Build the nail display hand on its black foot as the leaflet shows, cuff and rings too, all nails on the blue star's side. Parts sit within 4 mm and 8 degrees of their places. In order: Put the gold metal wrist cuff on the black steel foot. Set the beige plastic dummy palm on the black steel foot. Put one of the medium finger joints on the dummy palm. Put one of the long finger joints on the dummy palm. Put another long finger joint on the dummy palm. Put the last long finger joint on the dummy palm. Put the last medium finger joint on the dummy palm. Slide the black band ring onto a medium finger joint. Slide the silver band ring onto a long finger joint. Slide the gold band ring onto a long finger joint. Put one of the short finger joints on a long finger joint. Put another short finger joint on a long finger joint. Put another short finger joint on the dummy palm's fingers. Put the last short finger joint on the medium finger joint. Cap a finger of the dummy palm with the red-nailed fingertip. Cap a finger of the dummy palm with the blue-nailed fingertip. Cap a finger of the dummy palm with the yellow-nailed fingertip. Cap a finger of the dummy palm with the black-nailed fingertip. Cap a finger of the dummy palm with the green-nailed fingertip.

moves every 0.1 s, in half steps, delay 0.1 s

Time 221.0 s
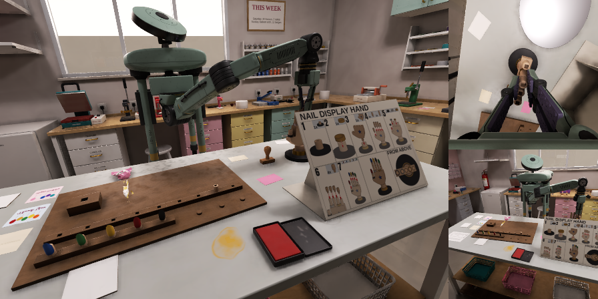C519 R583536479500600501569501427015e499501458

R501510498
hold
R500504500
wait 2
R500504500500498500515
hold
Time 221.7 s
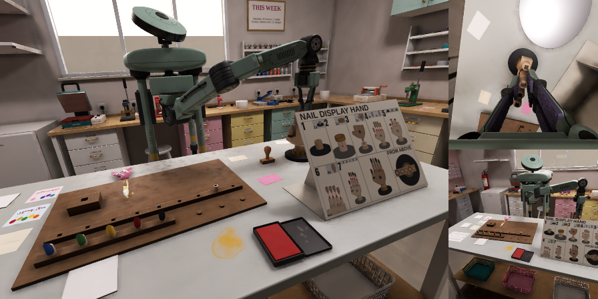C519 R583537479500600501569501427015e499501458

hold
hold
hold
hold
R500478500
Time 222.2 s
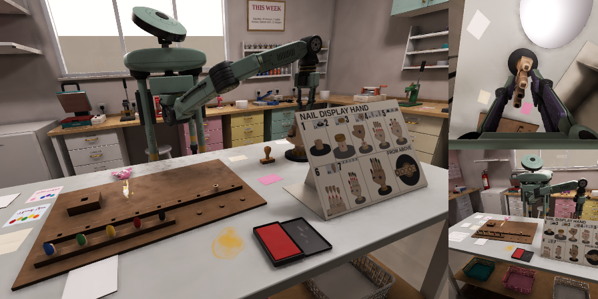C519 R583538479500600501569501428030e499501457

R497458498
R485446490
R469446475500502500500
R445456453
R427474438
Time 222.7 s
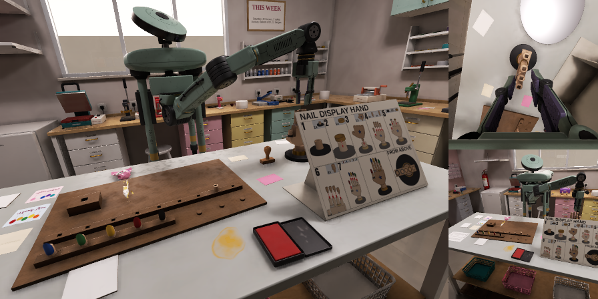C519 R579526475500600501569500427030e497497458

R416488428
R414496428500502503500
R414500431
R414504428502502501500
R410510426502502501500
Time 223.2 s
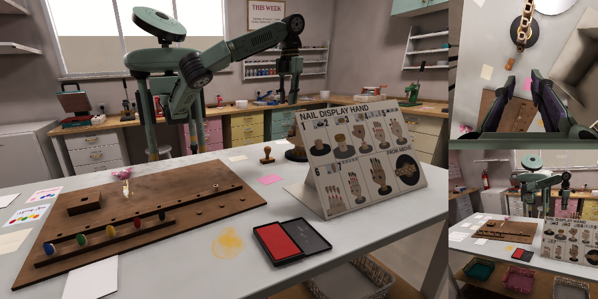C519 R556524457500600500568500427030e475494443

R412518427
R417524431500502503500
R417530431
R418534432502502501500
R417540431503502502500
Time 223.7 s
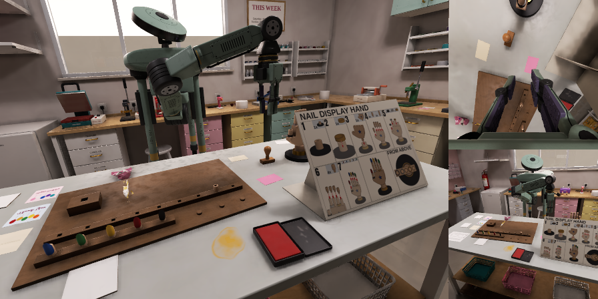C519 R533530438500600501567501426030e451498433

R420546433
R425550437500502503500
R427554438
R425556439500504500500
R424558438
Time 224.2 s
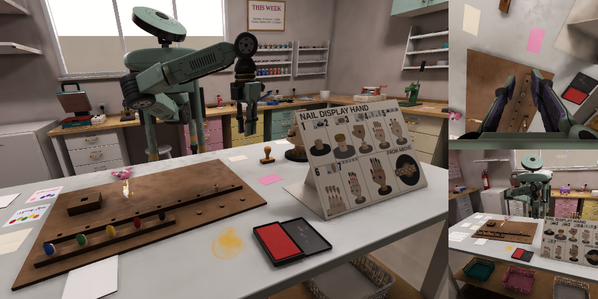C519 R512543420499600502565502424030e429507428

R427558440502502501500e433528504
R428562439e434508514
R431562441e441508514
R439562451
R452564461500502500500
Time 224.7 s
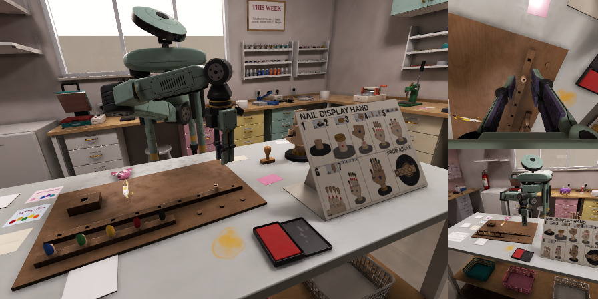C519 R493559404499600503564503423030e411514429

R473554476
R489538492
R498522499
R500514500
R500508500
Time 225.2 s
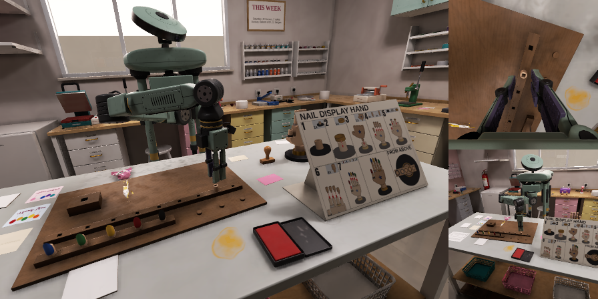C519 R488570400499600503563503423030e405521429

R500504500
hold
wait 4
R499512502
R499524502
R500534500
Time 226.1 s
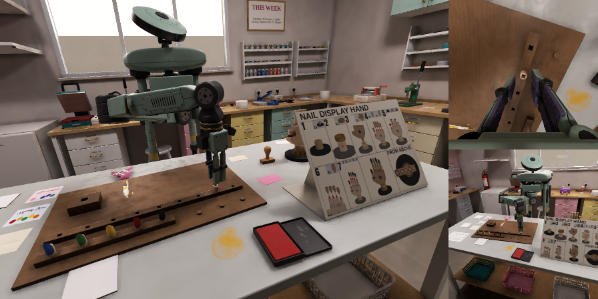C519 R488572400499600503563503423030e404521429

R500536500
R500532500
R500520500
R500510500
hold
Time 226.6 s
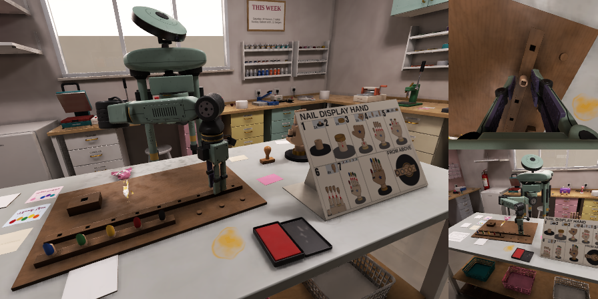C519 R488580400499600503563503423030e404525429

hold
hold
R500500500500500500470
hold
hold
hold
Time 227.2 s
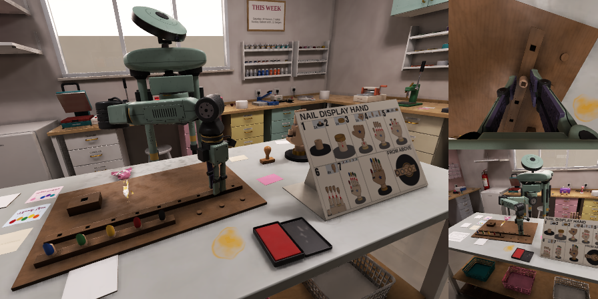C519 R488581400499600503563503423022e404525429

hold
hold
hold
hold
hold
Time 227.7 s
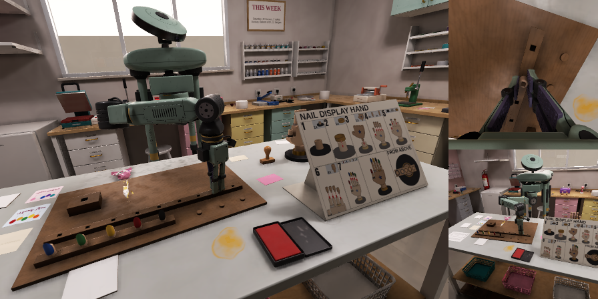C519 R488581400499600503563503423014e404525429

hold
R500482500
R503462500
R514440508
R526424519
R543420533499498502500
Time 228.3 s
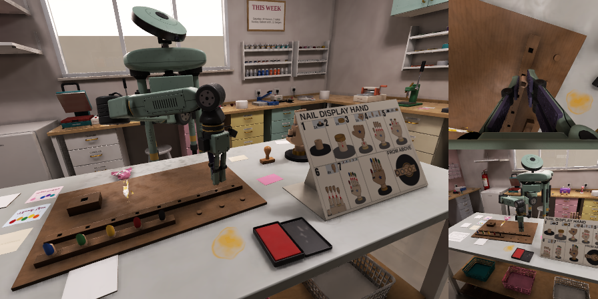C519 R490571401499600503563503423014e405522429

R556422545
R563428553500498500500
R567434555
R568436556500498500500
R568438556
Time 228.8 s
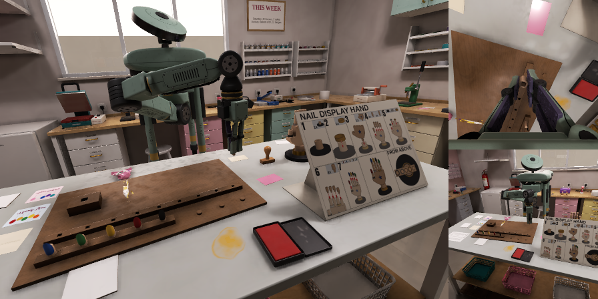C519 R505551414499600503565503424014e418510428

R569440554500498497500
R571440558500498497500
R571444558
R575446561500498500500
R573452560
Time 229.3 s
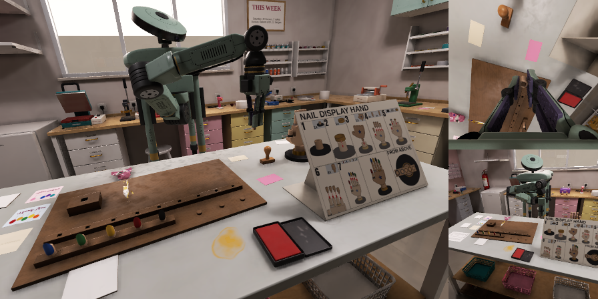C519 R525535430499600502566502425014e436500430

R576456562498498499500
R578462563
R581466565498498499500e586492524
R580472567e593506525
R584480568500498497500
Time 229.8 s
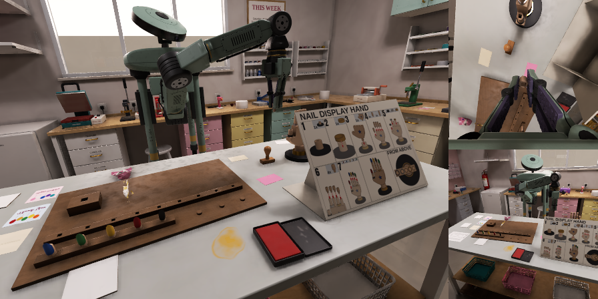C519 R546524447499600501567501426014e459493437

R583486566500496497500
R582490568
R585496570498498499500
R586502569
R583504566
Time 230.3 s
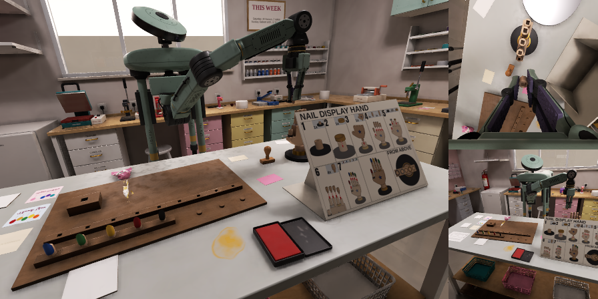C519 R568521465499600501569501427014e484493449

R583506566500498497500
R575516561
R561528549
R537532527
R517532510
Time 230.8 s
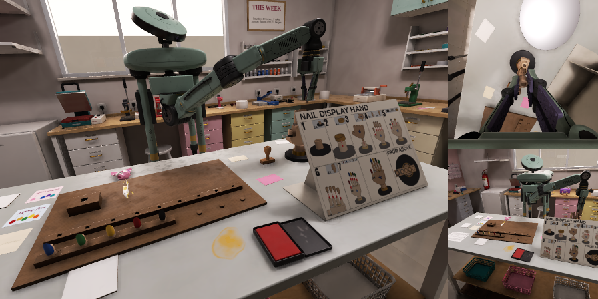C519 R587525481500600501569501428014e503497467

R504524501
R500514500
R498508499
hold
hold
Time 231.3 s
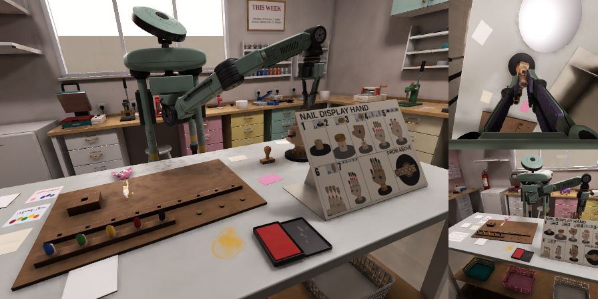C519 R588530481500600500569500428014e504499466

hold
hold
R500502500498500499500
hold
hold
hold
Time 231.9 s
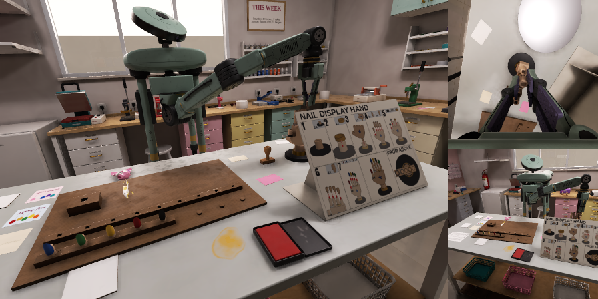C519 R588530481501600500569499428014e504499465

R502514501
R503530500
R501536498
R500530500
R500524500
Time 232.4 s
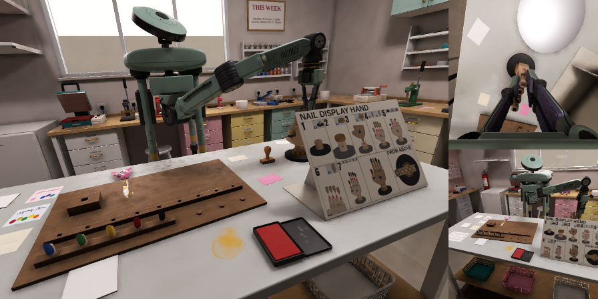C519 R588536481501600500569499428014e503501463

R500518500
R500510500
hold
hold
R500506500
R500512500
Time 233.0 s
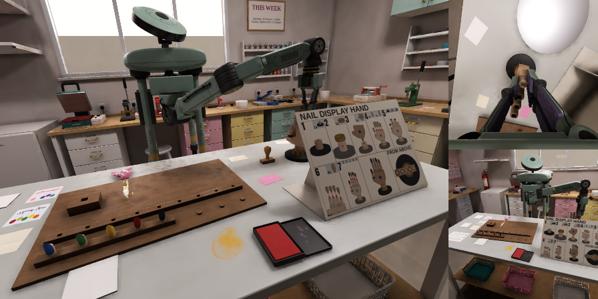C519 R588539481501600500569499428014e503503461

R500510500
R500504500
hold
hold
R500502500500500500516
hold
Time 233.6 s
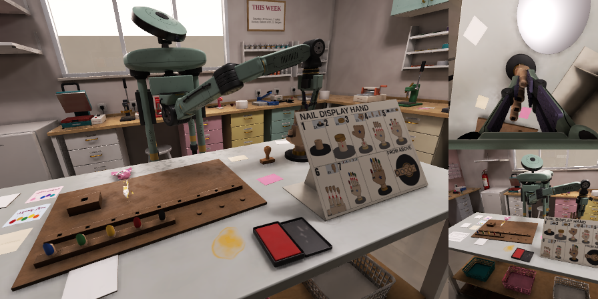C519 R588541481501600500569499428014e503503461

hold
hold
hold
hold
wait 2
R500480500
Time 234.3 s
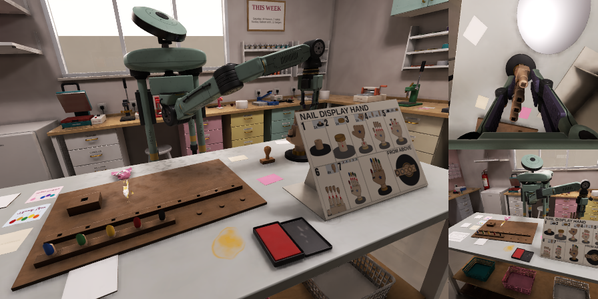C519 R588541481501600500569499428030e503503461

R498458499
R487442491500502500500
R473438479502504501500
R450450457502506501500
R430470440500508500500
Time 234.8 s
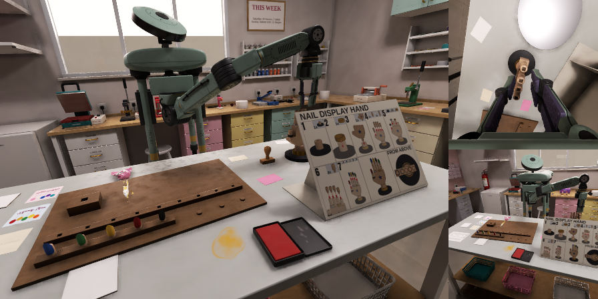C519 R584528478501600501568500427030e501499462

R417488431499510502500
R412502430500510503500
R414514428502512501500
R414518428502512501500
R414520428500512503500
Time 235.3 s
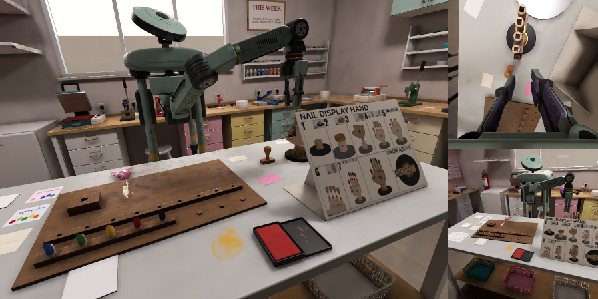C519 R562528460501600500560500420030e480495445

R414522431500512503500
R414524431502514501500
R415522430502514501500
R414524428502514504500
R415522430502514504500
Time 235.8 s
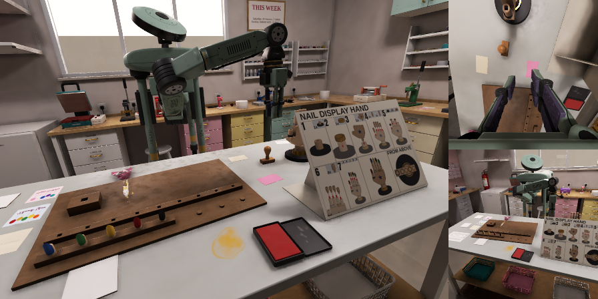C519 R539533441501600501550500414030e454498433

R415522430502514501500
R411522429502514501500
R416522432500514503500
R417522431499514502500
R414522428499514502500
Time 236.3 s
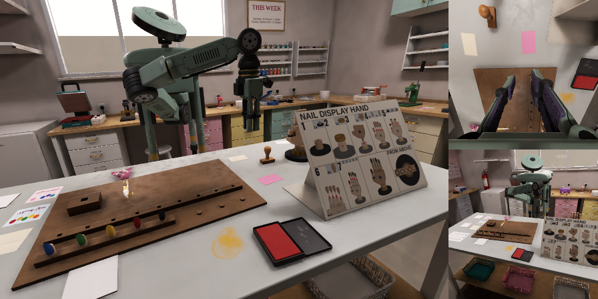C519 R516539422500600502539502408030e432503429

R415520430500514503500
R417522431500514503500
R417522431502514501500
R412522430500514500500
R415522430499514502500
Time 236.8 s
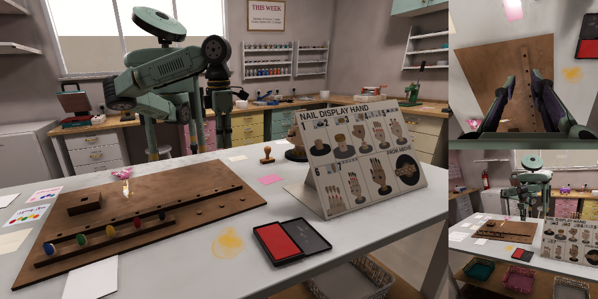C519 R493545403500600503526503403030e413508430

R415522430499514502500
R415522430500514503500
R416520432500512503500
R414520428499512502500
R417522431500512500500
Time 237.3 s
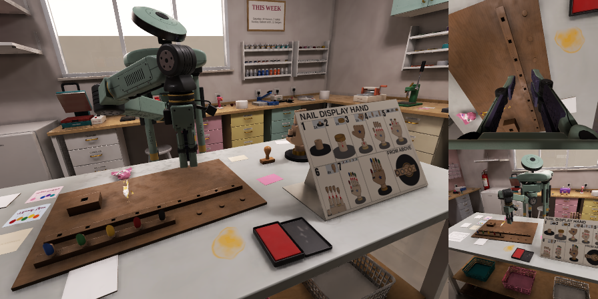C519 R469551384499600503514503401030e401513433

R417522431499512502500
R414524431499510502500e483498510
R419526435499510502500e491488509
R424532438499508502500e496500502
R443540449499506502500
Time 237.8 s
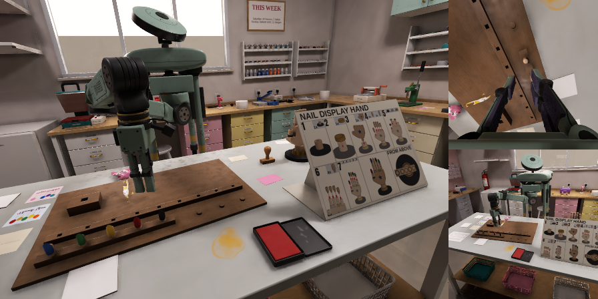C519 R447558366499600504503504400030e396515435

R465542470
R485536487497502500500
R500522497
R500512500
R500508500
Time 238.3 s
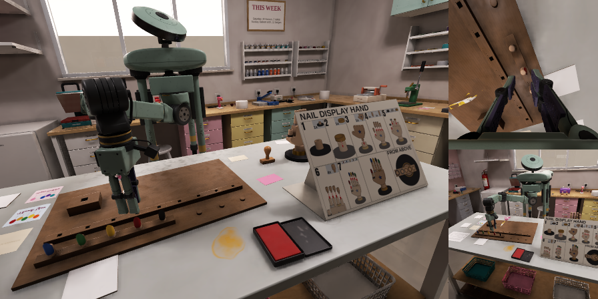C519 R440566360499600503501503400030e395519435

hold
hold
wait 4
R502514501
R502528501
R500540500
